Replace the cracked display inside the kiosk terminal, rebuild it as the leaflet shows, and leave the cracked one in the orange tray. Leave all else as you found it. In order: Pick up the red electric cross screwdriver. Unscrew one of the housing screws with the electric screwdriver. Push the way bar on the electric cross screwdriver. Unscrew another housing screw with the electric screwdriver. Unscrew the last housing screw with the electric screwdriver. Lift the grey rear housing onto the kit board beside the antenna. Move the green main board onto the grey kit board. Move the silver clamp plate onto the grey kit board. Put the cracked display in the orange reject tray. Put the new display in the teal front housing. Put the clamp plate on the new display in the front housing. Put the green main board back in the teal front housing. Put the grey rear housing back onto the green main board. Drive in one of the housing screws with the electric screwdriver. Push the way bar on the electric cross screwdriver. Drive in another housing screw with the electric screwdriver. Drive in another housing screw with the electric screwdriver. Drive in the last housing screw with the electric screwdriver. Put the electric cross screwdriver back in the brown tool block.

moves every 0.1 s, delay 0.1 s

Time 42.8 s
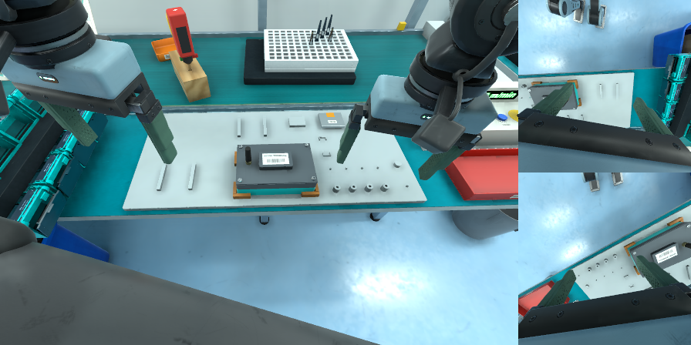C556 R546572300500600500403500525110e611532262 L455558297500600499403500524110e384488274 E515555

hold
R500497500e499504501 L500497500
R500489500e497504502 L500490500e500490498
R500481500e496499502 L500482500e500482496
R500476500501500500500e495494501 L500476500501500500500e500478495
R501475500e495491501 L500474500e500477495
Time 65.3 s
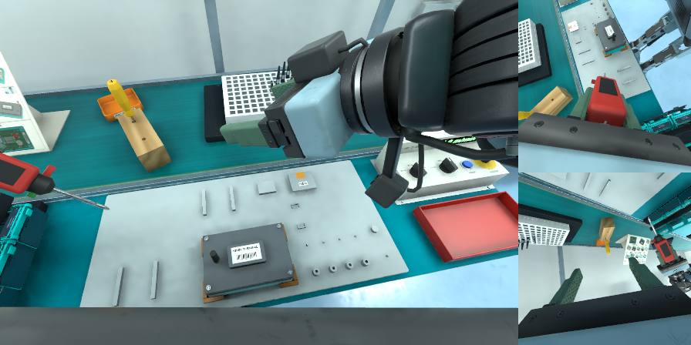C555 R497547303435557550439500421084e604541288 L410561293559581499467523408042e353538224 E500554

L503498501e501497501
Le501498501
Le501500500
Le500500500
hold
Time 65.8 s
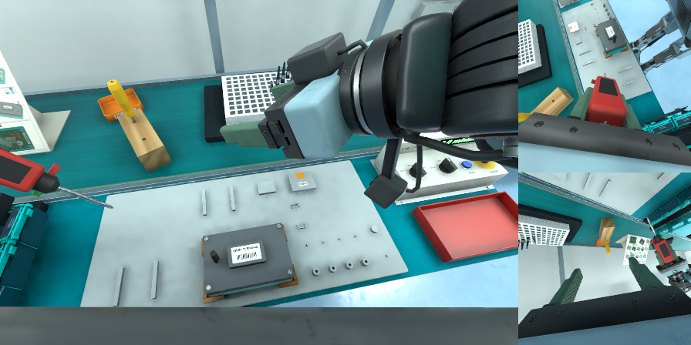C555 R497547303435557550439500421084e604541288 L411562294559581499467523408042e353537225 E500554

hold
L500498499500500501500
L496490493497501506500
L492481487494503511500
L491477486493503513500
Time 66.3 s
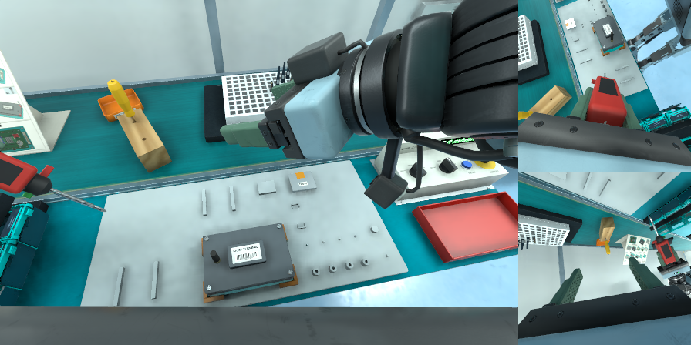C555 R497547303435557550439500421084e604541288 L410559292554584496465518408042e354536225 E500554

L491478486494503512500
L491479486494503512500
L491480486494503511500
L491479484495504512500
L490478483496504513500
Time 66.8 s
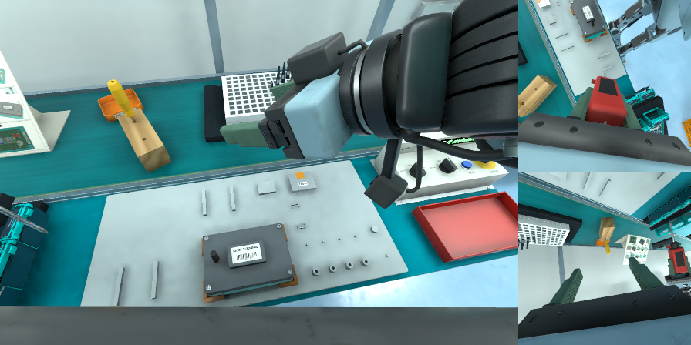C555 R497547303435557550439500421084e604541288 L404548284532593483457499410042e355527230 E500554

L492482486497503510500e504483501
L494487489498501507500e503481493
L495490491499501505500e504478489
L495490491499501505500e504479488
L494489489500501506500e505479486
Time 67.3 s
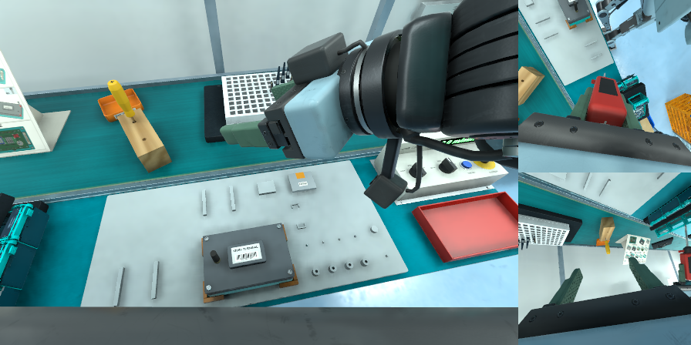C555 R497547303435557550439500421084e604541288 L401540277517596478454488412042e357518228 E500554

L493487486501501507500e506477481
L493488484502501506500e505482478
L493490484503501504500e503489478
L494493485504501503500e501497479
L496495486506501501500e499504480
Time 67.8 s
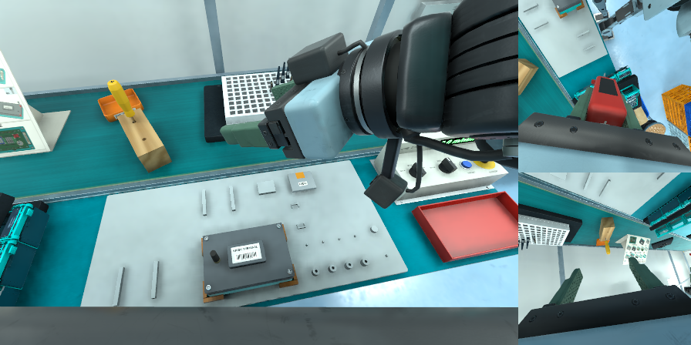C555 R497547303435557550439500421084e604541289 L397535270506598482454487412042e359509218 E500554

L497498486508501499500e496513480
L497500486509500498500e493521481
L498502488509500497500e493524484
L499504491508500497500e495521483
L500505493508500496500e499514477
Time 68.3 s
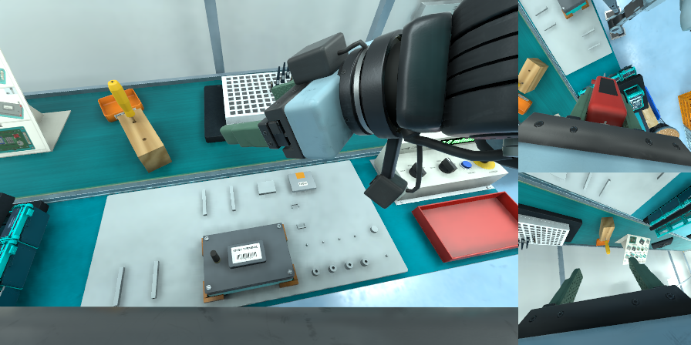C555 R497547303435557550439500421084e604541289 L396535263509600496453500412042e356518208 E500554

L501505493509500495500e504506466
L501506492511500494500e510501456
L501507492511500494500e512503455
L500505495508500496500
hold
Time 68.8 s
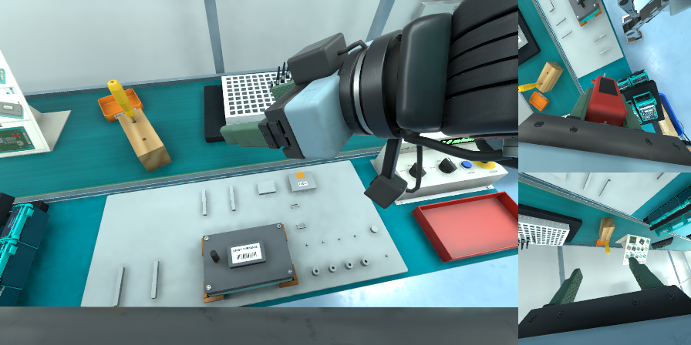C555 R497547303435557550439500421084e604541289 L397540259519597515454523414042e360522189 E500554

hold
hold
hold
hold
L500499499
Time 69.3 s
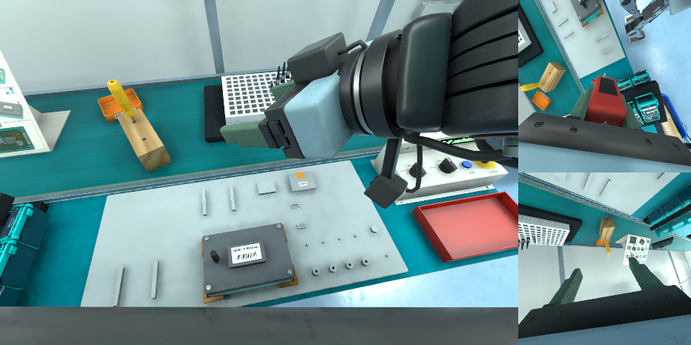C555 R497547303435557550439500421084e604541288 L397540259520597516454524415042e360523187 E500554

L498499499
L496499498
L496499497
hold
hold
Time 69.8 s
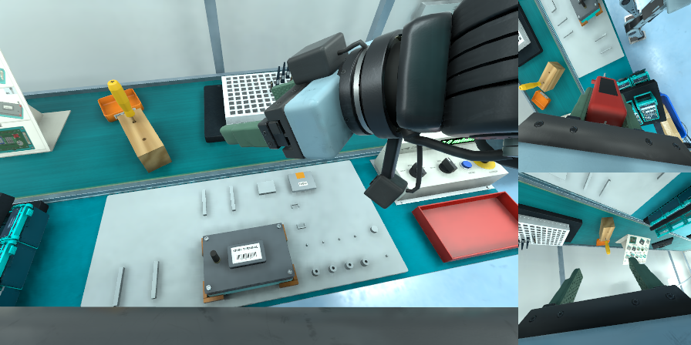C555 R497547303435557550439500421084e604541289 L395540258520597516454524415042e361523185 E500554

hold
L508501507503502498500
L516504514505504496500
L522505519506506496500
L525505521506506496500
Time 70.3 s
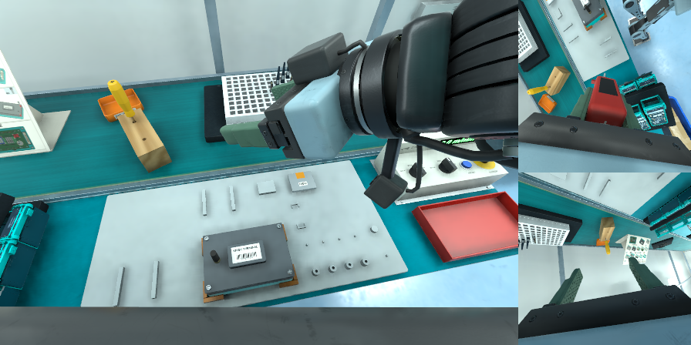C555 R497547303435557550439500421084e604541289 L400541262524595520451529418042e360524187 E500554

L526505522505506496500
L527505522504505496500
L529505523504505497500
L529505523503504498500
L529505522502504499500
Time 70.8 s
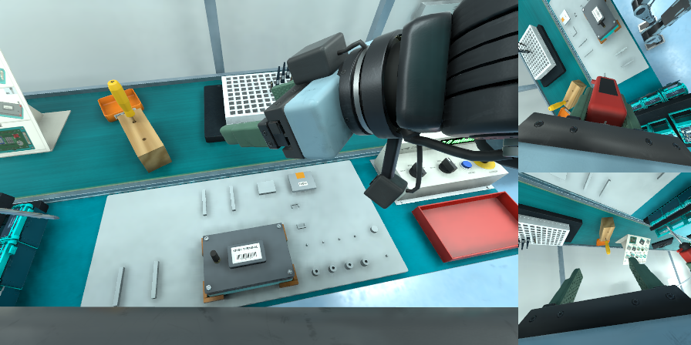C555 R497547303435557550439500421084e604541289 L415544275532591525445539426042e355528204 E500554

L529505522501503500500e500535577
L531505523500503501500e510530580
L533504524499503501500
L534503523498502502500
L535503523498501503500e526501557
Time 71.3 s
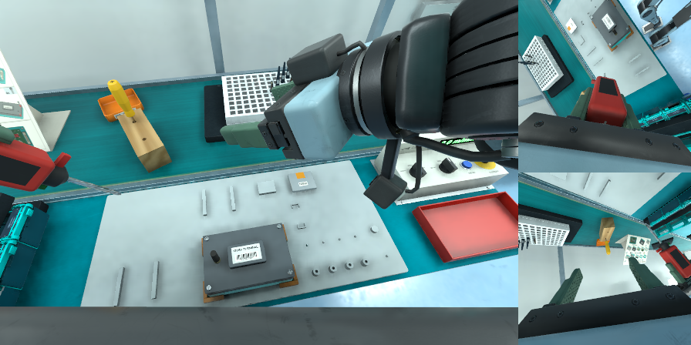C555 R497547303435557550439500421084e604541288 L432547287532592523441539429042e357543244 E500554

L536503524498501504500e525488546
L536503525497500505500e528481542
L536502525496499506500e529477538
L537502526495499506500e532474535
L538502526494499506500e536471533
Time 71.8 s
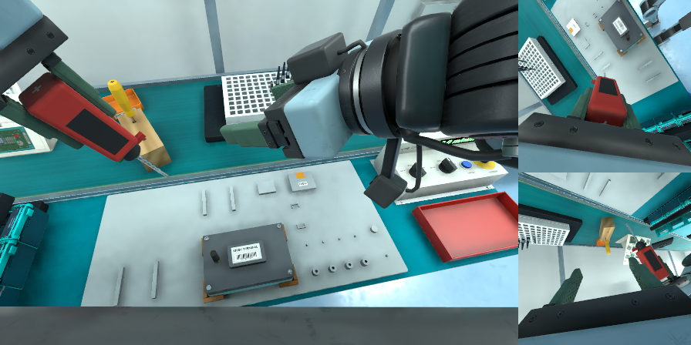C555 R497547303435557550439500421084e604541288 L452549301522596517437527427042e373537271 E500554

L538502526493498507500e539468528
L536500524494498508500e542468525
L532500521494498508500e542473521
L530499520493498507500e541477517
L529499519494498507500e542475513
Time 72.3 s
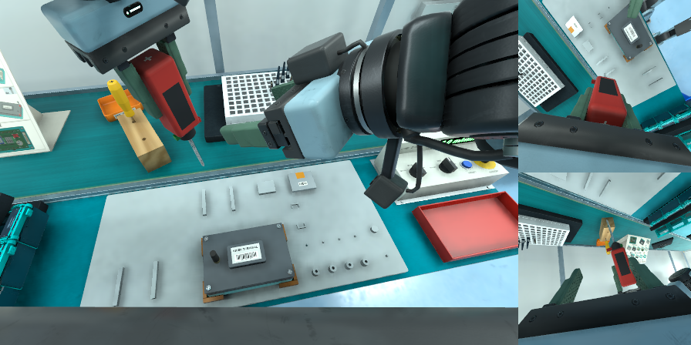C555 R497547303435557550439500421084e604541288 L471550313506600505437508423042e395521286 E500554

L519499512496498505500e528484507
L507498504499499501500e510494502
Le499501500
hold
hold
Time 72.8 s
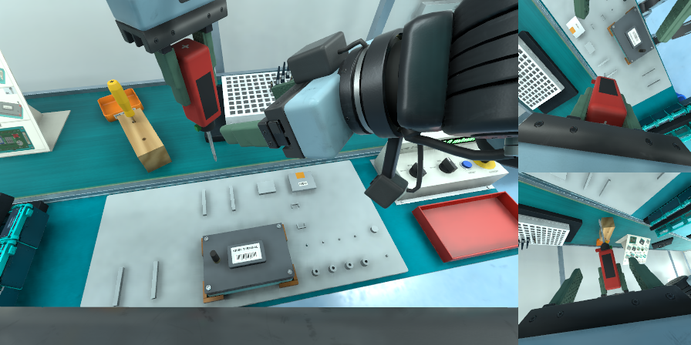C555 R497547303435557550439500421084e604541289 L478550317500600501438501421042e408514290 E500554

hold
hold
hold
L500500501
hold
L500499500
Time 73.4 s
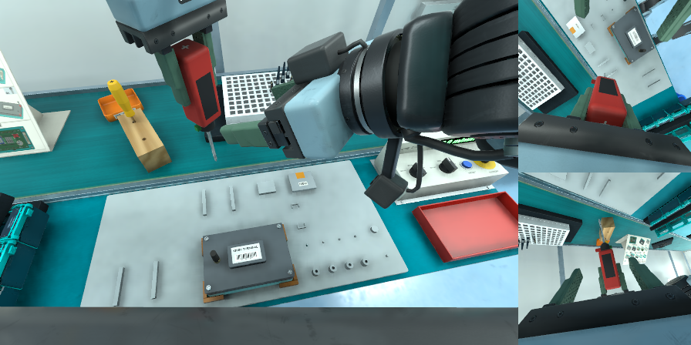C555 R497547303435557550439500421084e604541288 L478550318500600501438501421042e407515290 E500554

hold
hold
B498501504
B491503518
B483506535
B477508548
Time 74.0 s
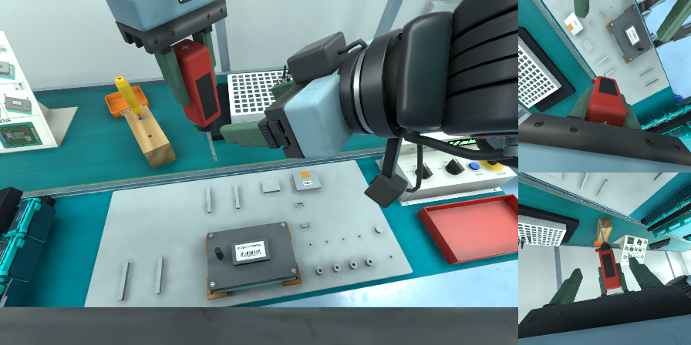C555 R497547303435557550439500421084e605541287 L478550317500600500438500421042e408514291 E500554

B475508551
B479506543
B487504526
hold
hold
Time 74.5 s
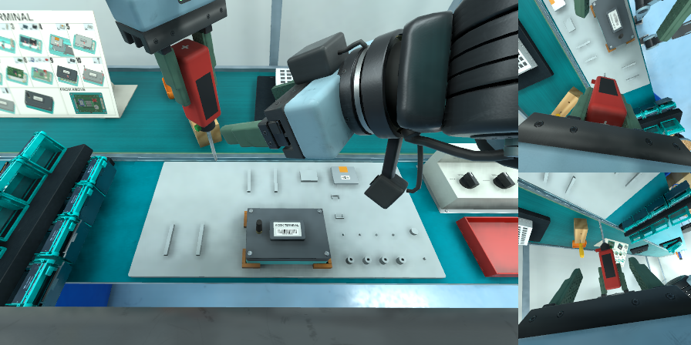C555 R497547303435557551438500421084e605541289 L478550318500600501438501421042e408515291 E500554

hold
L500499500
hold
hold
hold
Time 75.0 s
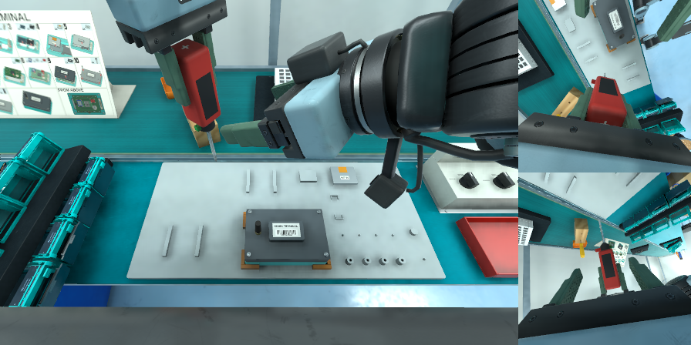C555 R497547303435557550439500421084e604541289 L478550318500600501438501421042e407515290 E500554

R492508507
R483516514
R476521518
R474523520
R474524521
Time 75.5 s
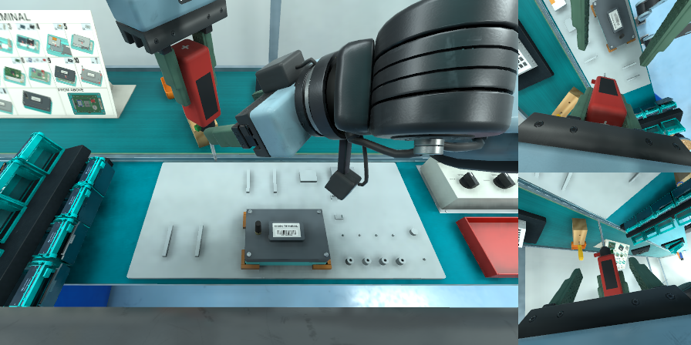C555 R489554309435557550439500421084e599545291 L478550318500600501438501421042e407515290 E500554

R476523520
R479519517
R481515513
R485510504
R488505495
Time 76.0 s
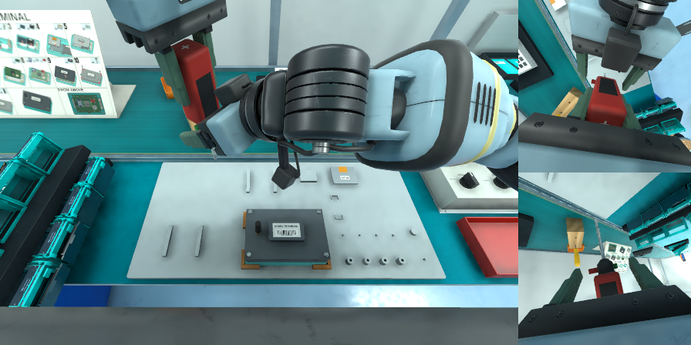C555 R477565318435557550439500421084e588553295 L478550318500600501438501421042e407515290 E500554

R490501490
R492500489
R495499492
R498500497
hold
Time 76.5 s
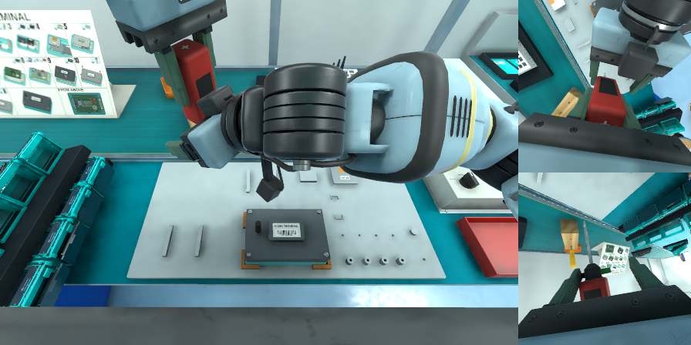C555 R473566314435557551439500421085e583553296 L478550318500600500438500421042e407515290 E500554

hold
R509495500
R519489499
R528481492
R534478485499501500476
R541484484496505499500
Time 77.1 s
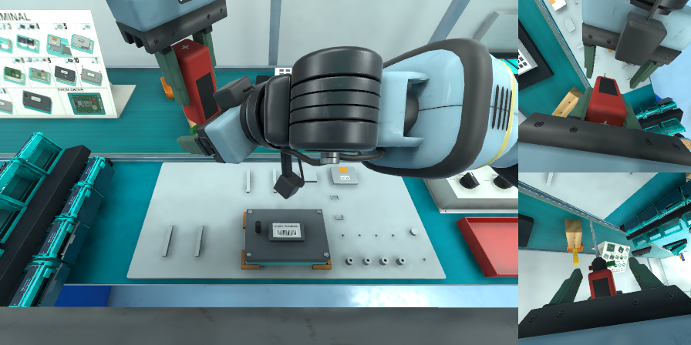C555 R480561313435557550439500421084e589551294 L478550318500600501438501421042e407515290 E500554

R547492487492509497500
R550503491488513496500
R552511495485516495500 L501499499500501500500
R553514496484517494500 L505502495500508500500
R554514495484518494500 L509506490500517500500
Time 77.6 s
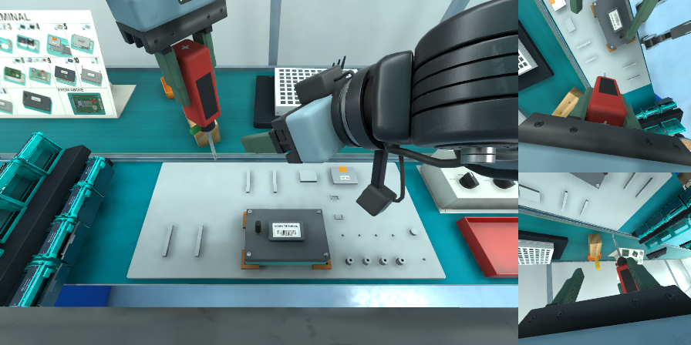C555 R502558307446566551427493432079e607545287 L478550318500600501438501421042e407515290 E500554

R554515495484518494500 L513509486500525500500
R554515495483518495500 L516511483500530500500
R554514495483518495500e528495473 L518512482500533500500
R554514494484518494500e526493472 L518513482500533500500
R553514493484518494500 L517519482500531500500
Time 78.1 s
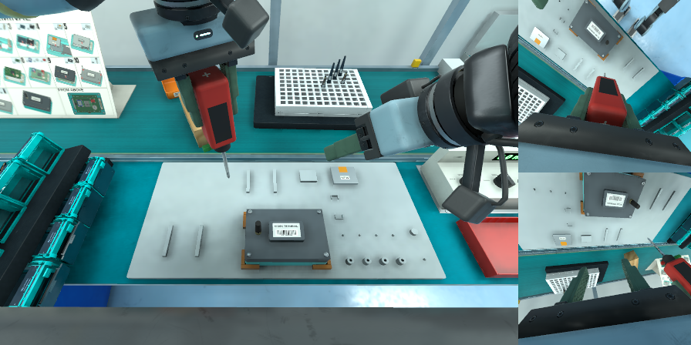C555 R532566305469585542408485463060e623543273 L484555311500600500412500453042e411519293 E500554

R552513493484517495500 L515526484500528500500
R552513493484517495500 L509529490500518500500
R551512493484517494500 L503525496500507500500e500511503
R549511493485517494500 L500514499500502500500
R546510494486516495500
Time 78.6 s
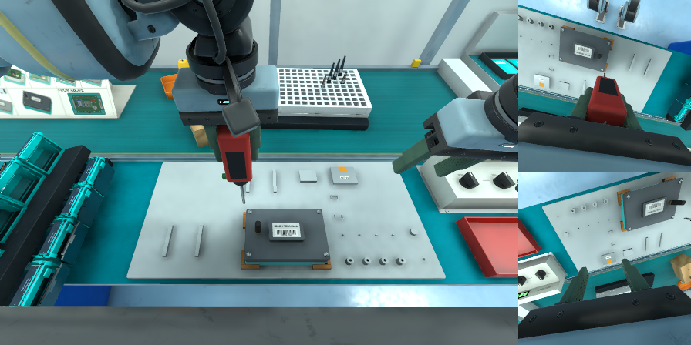C555 R563574301491598518401490503060e635543258 L491569303500600500400500499042e414527296 E500554

R539509494488513496500
R530507495491510497500
R516504498495506498500 L500499500
R505501499
hold
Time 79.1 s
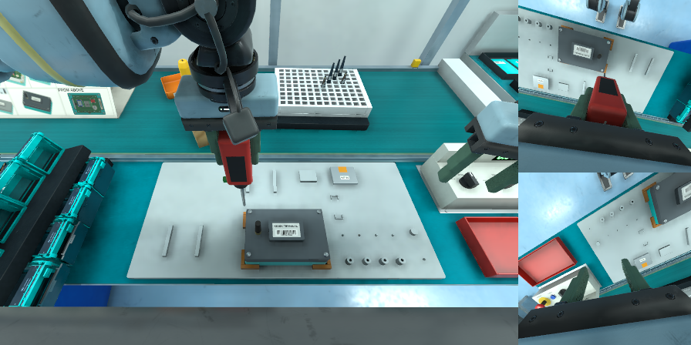C555 R582578298499600501403499526060e639543249 L491570303500600500400500500042e414527296 E500554

hold
L506506499500500501500
L512512499499500502500
L509509499
hold
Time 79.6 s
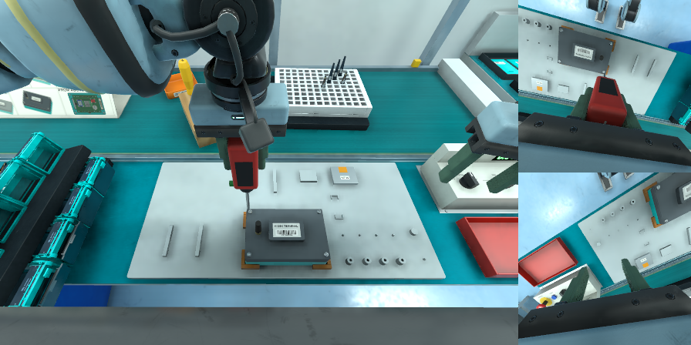C555 R582578298500600500404500526060e639543249 L494573303499600499400499500042e418528297 E500554

hold
hold
hold
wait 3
L501500500
L502503500
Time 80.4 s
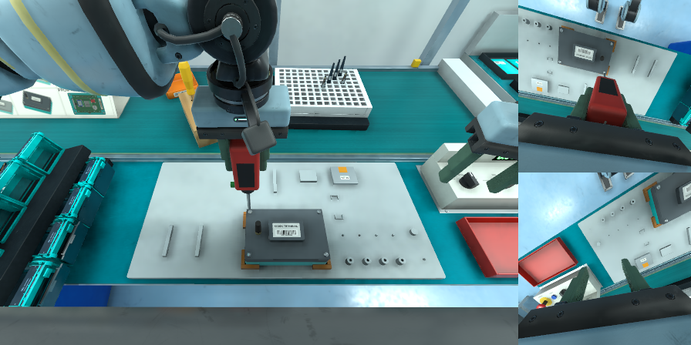C555 R582578298500600500403500526060e639543249 L495574303499600499400499500042e418529297 E500554

L501506500
L500506500
L500506500
L500506500
L500508500
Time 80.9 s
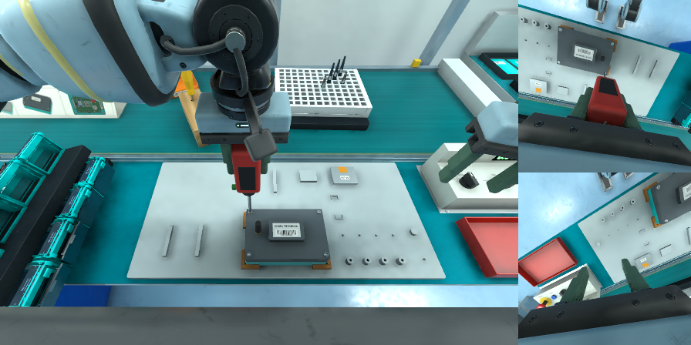C555 R582578298500600500403500526060e639543250 L495576303499600499400499500042e418530297 E500554

hold
hold
hold
R500500501
L500508500
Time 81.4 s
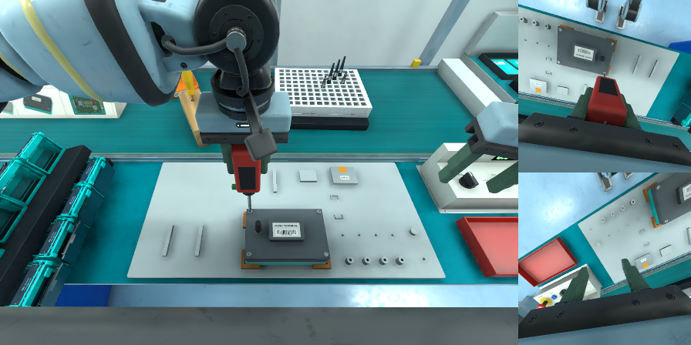C555 R582578298500600500403500526060e639543250 L495576303498600499400498500042e419530297 E500554

hold
L500508500
hold
L500508500
hold
